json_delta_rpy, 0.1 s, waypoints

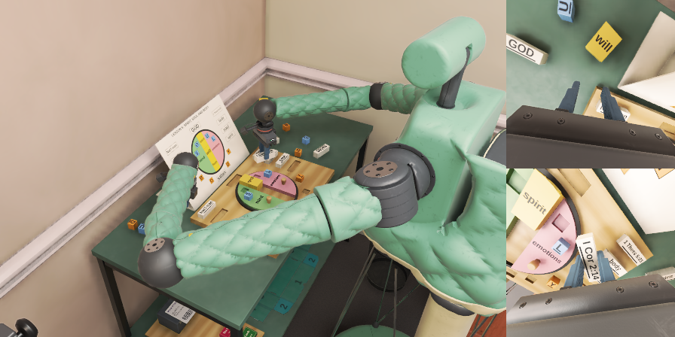R 733 -161 100, 0 -1 -100, 93 -38 0, 24. L 778 266 88, 15 5 -99, 34 -94 0, 40. Base. Camera -179 1064 1236, 49 -61 -62, -79 -62 0

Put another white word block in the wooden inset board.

{"right": {"position": {"x": -7.8, "y": 65.5, "z": -0.4}, "rotation": {"roll": 0.2, "pitch": -0.3, "yaw": 6.5}, "grip": 0.00}, "left": {"position": {"x": 34.9, "y": 54.7, "z": -1.1}, "rotation": {"roll": 0.2, "pitch": -0.3, "yaw": 0.2}}}
